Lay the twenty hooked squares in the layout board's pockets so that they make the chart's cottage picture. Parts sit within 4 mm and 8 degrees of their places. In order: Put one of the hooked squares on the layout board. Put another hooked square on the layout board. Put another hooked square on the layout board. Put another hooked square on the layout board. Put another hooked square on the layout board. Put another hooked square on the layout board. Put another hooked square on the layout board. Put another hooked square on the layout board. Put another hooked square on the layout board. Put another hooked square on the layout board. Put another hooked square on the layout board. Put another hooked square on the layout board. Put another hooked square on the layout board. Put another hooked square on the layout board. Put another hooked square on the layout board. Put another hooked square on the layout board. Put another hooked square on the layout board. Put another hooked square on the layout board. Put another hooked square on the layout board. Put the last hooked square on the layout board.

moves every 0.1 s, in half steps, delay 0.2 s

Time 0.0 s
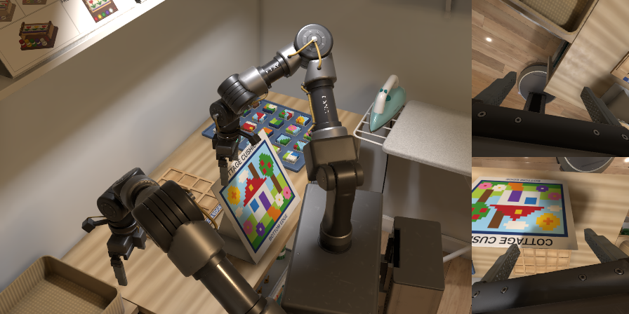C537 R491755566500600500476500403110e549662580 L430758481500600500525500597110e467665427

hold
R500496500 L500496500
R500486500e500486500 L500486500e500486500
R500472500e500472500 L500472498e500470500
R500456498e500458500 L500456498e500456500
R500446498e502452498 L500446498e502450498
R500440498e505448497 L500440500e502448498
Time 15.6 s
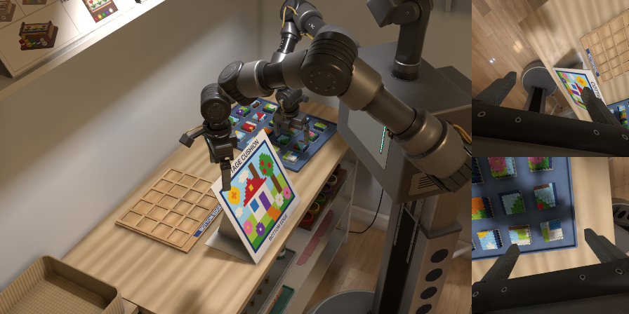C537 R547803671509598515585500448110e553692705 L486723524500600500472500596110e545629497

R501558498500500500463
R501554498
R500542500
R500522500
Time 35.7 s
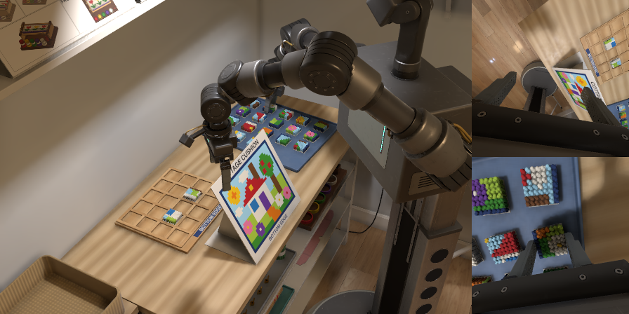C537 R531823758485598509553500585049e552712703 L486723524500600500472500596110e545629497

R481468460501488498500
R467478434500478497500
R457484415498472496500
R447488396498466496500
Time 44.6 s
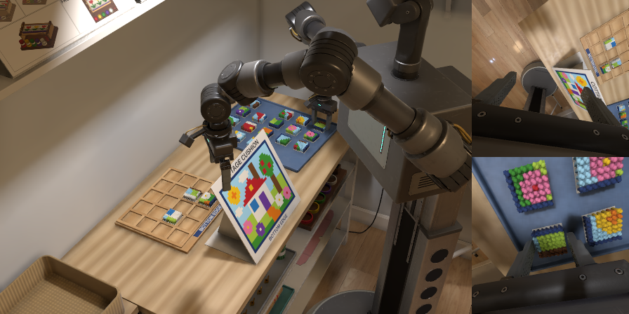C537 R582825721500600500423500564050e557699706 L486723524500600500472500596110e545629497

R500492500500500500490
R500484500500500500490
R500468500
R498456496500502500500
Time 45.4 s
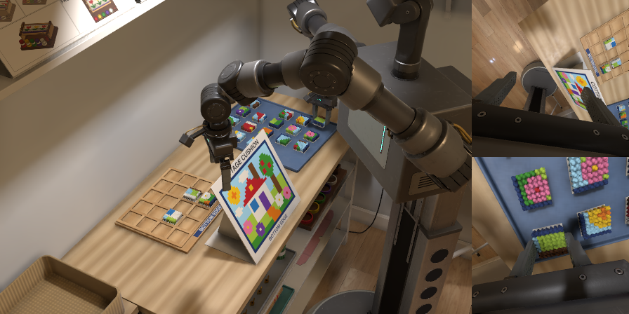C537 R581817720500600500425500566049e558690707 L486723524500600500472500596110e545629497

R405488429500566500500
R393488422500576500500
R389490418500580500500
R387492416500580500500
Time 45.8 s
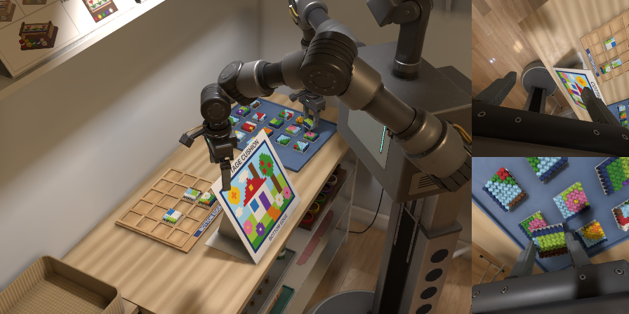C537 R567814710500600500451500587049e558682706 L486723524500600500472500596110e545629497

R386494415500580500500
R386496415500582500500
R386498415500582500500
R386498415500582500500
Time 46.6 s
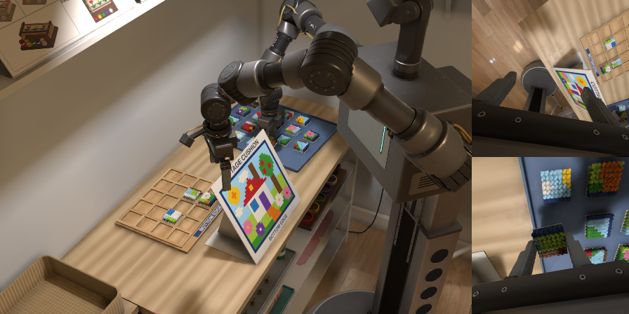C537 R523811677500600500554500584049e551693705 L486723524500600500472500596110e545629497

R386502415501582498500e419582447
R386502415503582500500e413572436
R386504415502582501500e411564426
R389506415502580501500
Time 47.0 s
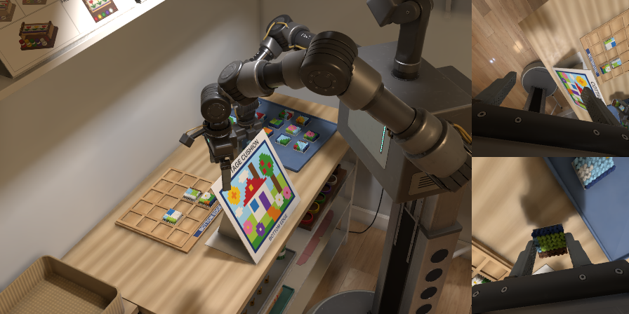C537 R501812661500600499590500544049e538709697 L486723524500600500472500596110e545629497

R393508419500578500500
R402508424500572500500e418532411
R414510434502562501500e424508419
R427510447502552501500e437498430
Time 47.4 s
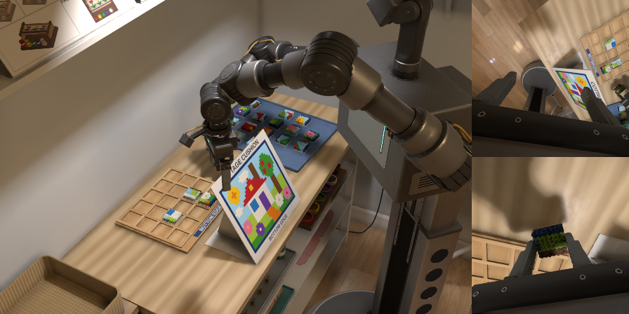C537 R480813645500600500600500491049e521721682 L486723524500600500472500596110e545629497

R448512463502538501500e460510445
R464512474502526501500e476510461
R483508486502512501500e490510478
Re497504492
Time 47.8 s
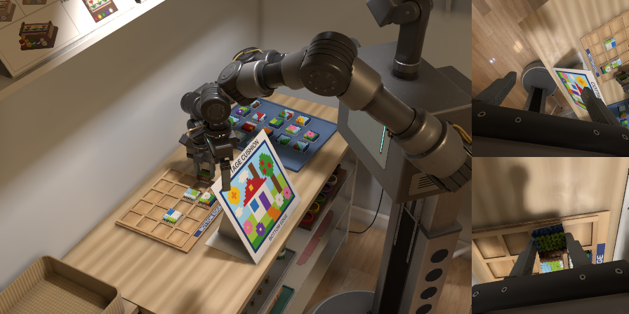C537 R465815634501600500590499456049e509723668 L486723524500600500472500596110e545629497

hold
R500500500
R500500500
R500508500
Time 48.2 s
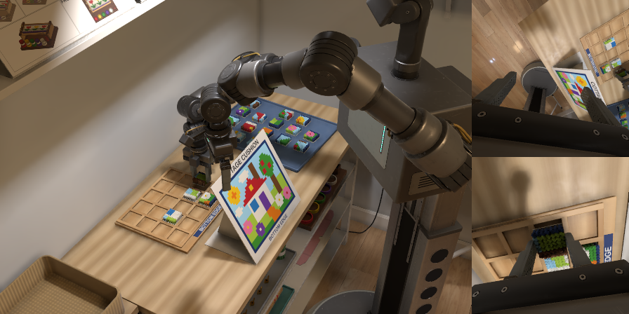C537 R463816632500600501587500451049e507724665 L486723524500600500472500596110e545629497

R500522500
R500530500
R500528500
R500522500499500502500
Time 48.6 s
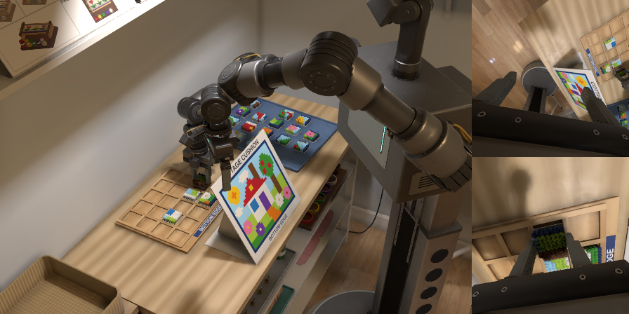C537 R462819632500600501587500451049e507726664 L486723524500600500472500596110e545629497

R501516498
R501508498500500500510
R500506500500500500504
hold
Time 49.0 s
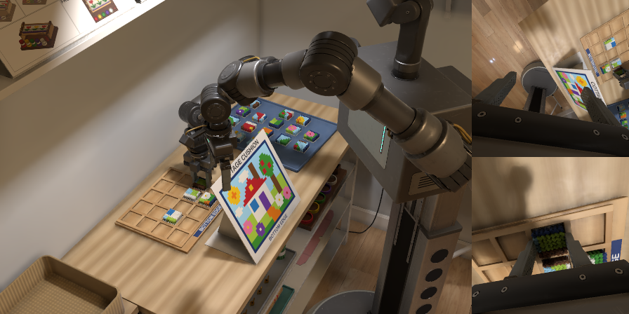C537 R462822632500600500587500451049e508727663 L486723524500600500472500596110e545629497

R500504500
R500494500
R500486500
R500474500
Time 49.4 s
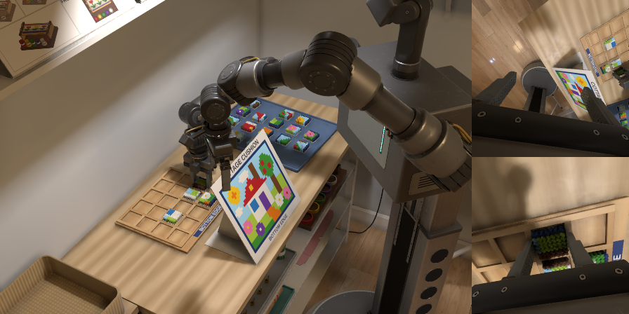C537 R462823632500600500587500451053e508728663 L486723524500600500472500596110e545629497

R501460498
R509456508501500498500
R524464521503502497500e508470531
R546476542505502494512e519470543
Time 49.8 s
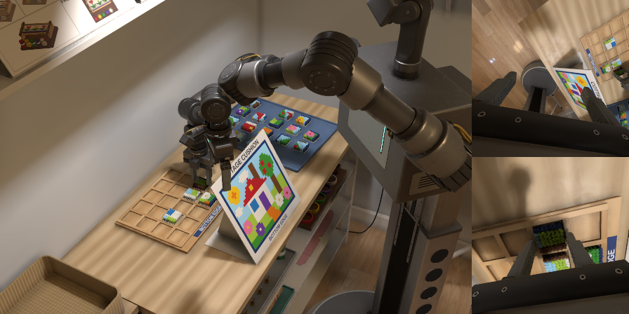C537 R463817632500600500587500451053e508726664 L486723524500600500472500596110e545629497

R564482558507504495500e527464555
R582486576509504492500e540464564
R596488588511504491500
R605490596512504489500
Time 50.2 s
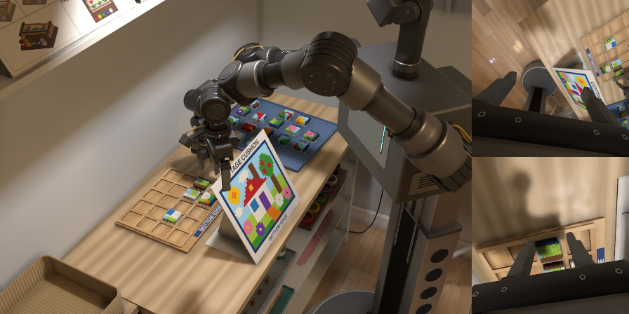C537 R472813641502600504586500450061e511720672 L486723524500600500472500596110e545629497

R608494598512506489500
R608494601511506491500
R607496600512506492500
R610498599513506490500
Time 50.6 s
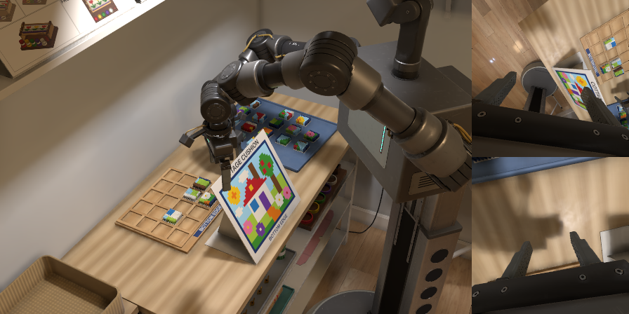C537 R492811659509599511585499447065e522714686 L486723524500600500472500596110e545629496

R608500598513506490500
R608500598512504489500
R607500597512504492500
R608502598512504492500
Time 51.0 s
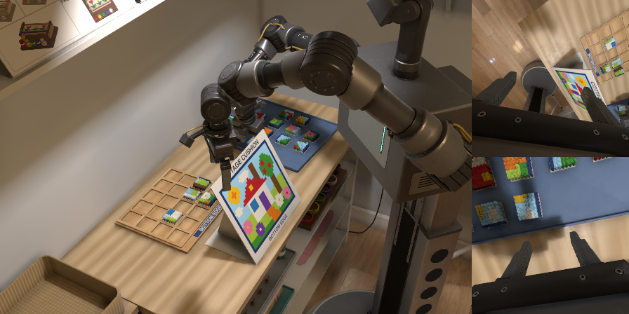C537 R513811679515597519582499443065e535707696 L486723524500600500472500596110e545629496

R608504601513506490500
R604506597513506490500
R599508590512504492500
R590510580511504494500
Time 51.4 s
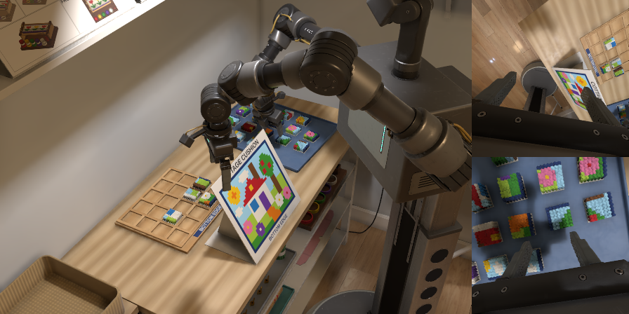C537 R533812698522594527581498441065e546699703 L486723524500600500472500596110e545629496

R575510570510504495500
R557514554508502497500
R538516535
R523516520
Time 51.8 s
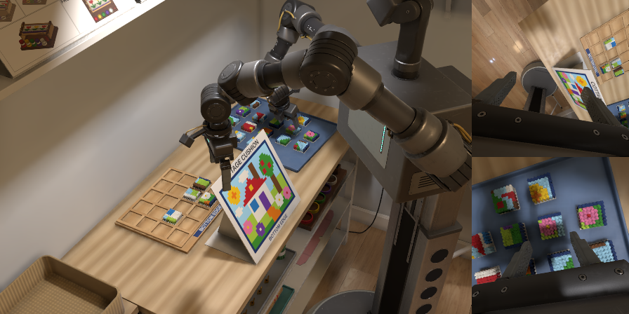C537 R550814713526591533579499439065e552694705 L486723524500600500472500596110e545629496

R509508508501502498500
hold
hold
hold
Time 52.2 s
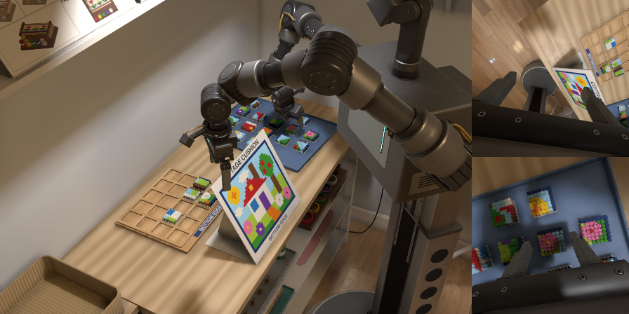C537 R554816717527590534579500438065e552695705 L486723524500600500472500596110e545629496

R500512500
R500526500
R501532498
R500528500
R500522500
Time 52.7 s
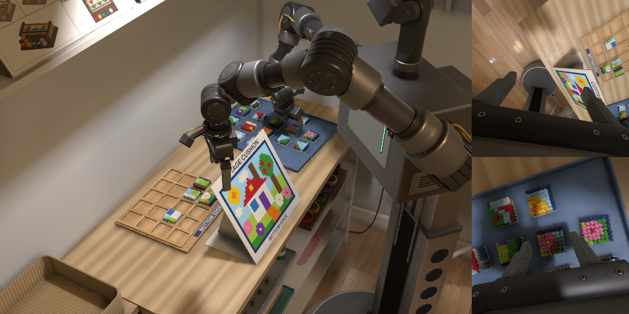C537 R554819717528590534578500438065e551697705 L486723524500600500472500596110e545629497

R500514500502498501460
R501506498502498501460
R501502498499500502460
R500500500499500502460
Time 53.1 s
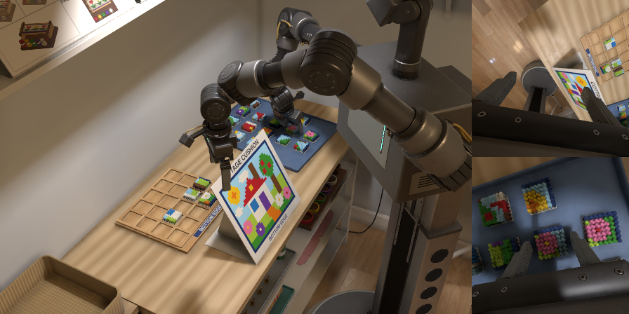C537 R554823717527590535579500438065e550701704 L486723524500600500472500596110e545629496

R500500500500500500490
R500500500500500500490
R498498499500500500490
R498492499
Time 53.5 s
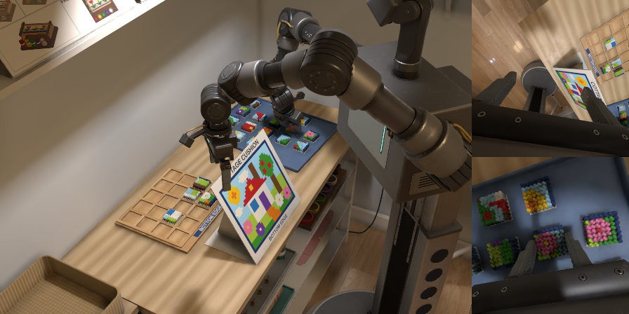C537 R554824717527590535579500439049e550701704 L486723524500600500472500596110e545629496

R500484500
R500468500
R498458496
R486458483494490498500
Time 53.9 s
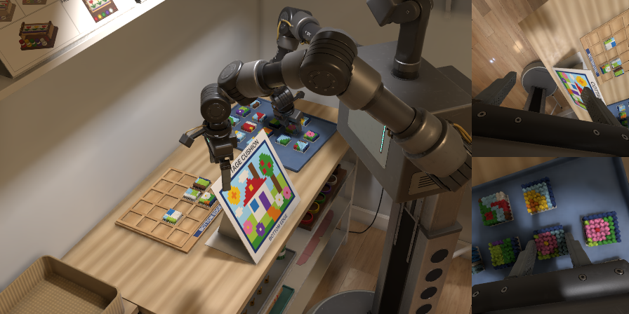C537 R554822717527590535579500439049e550700704 L486723524500600500472500596110e545629497

R470470464488478495500
R450480441481464492500
R436486424477454490500
R419490407471442491500
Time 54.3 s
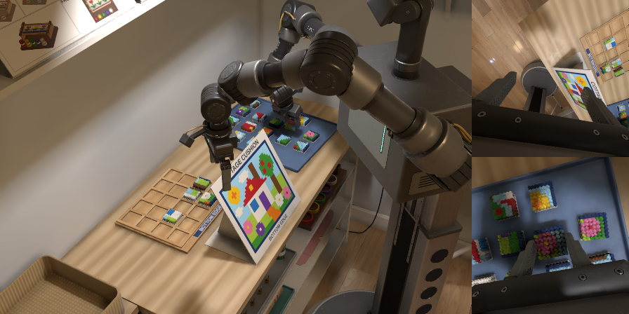C537 R551815714525591533583497444049e552694705 L486723524500600500472500596110e545629497

R407492394470434492500
R402492387468430494500
R402494384470428495500
R402496387470428498500
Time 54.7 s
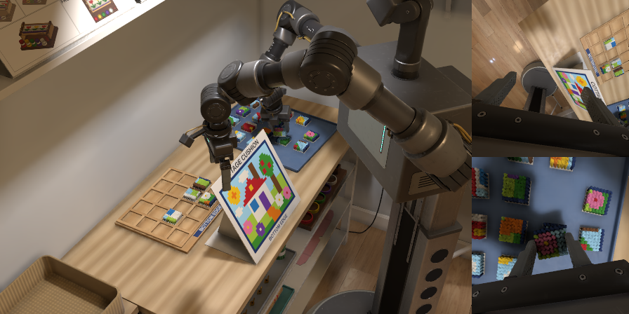C537 R536813697520595525597485479049e549697704 L486723524500600500472500596110e545629497

R401496386472426499500e445534472
R401496388473426501500e442536466
R399496387475426505500e440534462
R403500385476426506500
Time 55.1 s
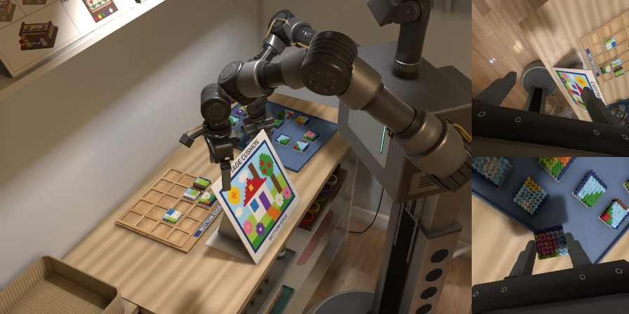C537 R518812675513598513594484530049e540705700 L486723524500600500472500596110e545629497

R402500387477424509500
R402500387480424511500
R402498387480424514500
R401498386483424517500
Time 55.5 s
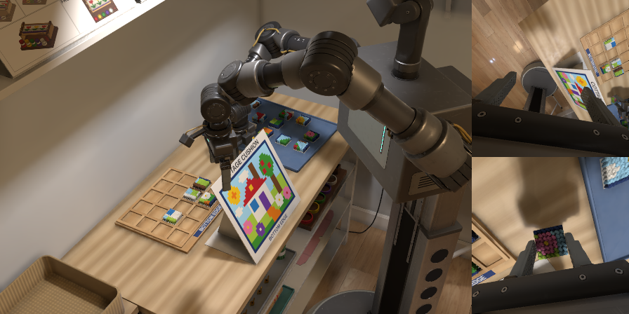C537 R498811653506600502567495574049e528712691 L486723524500600500472500596110e545629497

R402498387484426518500
R401500386485426521500
R402502387486426522500e442516429
R402502387486426525500
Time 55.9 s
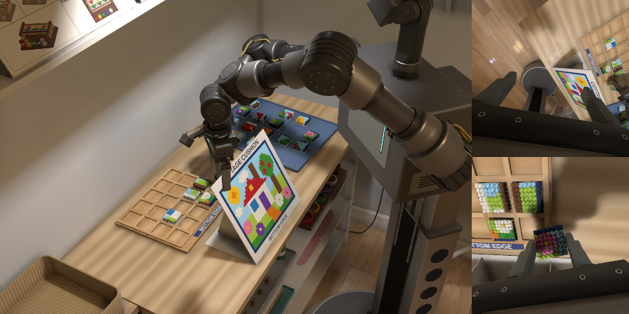C537 R479811631498600490522510597049e517718680 L486723524500600500472500596110e545629497

R402500387489426528500
R402502387491426529500
R404504388493428533500
R407504394493432533500
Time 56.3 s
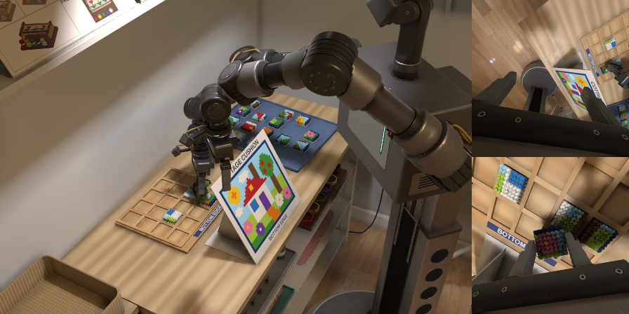C537 R458811606489597477465518592049e503721660 L486723524500600500472500596110e545629497

R412506400495436533500
R424506414496446529500
R439508429499456526500
R455510451499468520500
